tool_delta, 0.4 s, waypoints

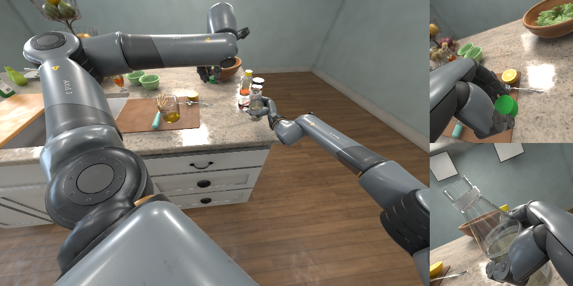R 170 369 571, -73 32 60, 49 -36 79, 38, tips 18 17 122, 26 70 124, 6 73 123, -15 78 121. L -9 248 590, 12 98 15, 61 5 -79, 25, tips 16 -24 123, 25 -67 125, 6 -63 124, -14 -59 121. Camera 476, 0 73 68, 100 0 0

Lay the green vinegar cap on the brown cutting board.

R499499503496500519486t503530493i499484497m500491497r500494499 L465423556495482502485t505466488i498524491m500510496r499499500
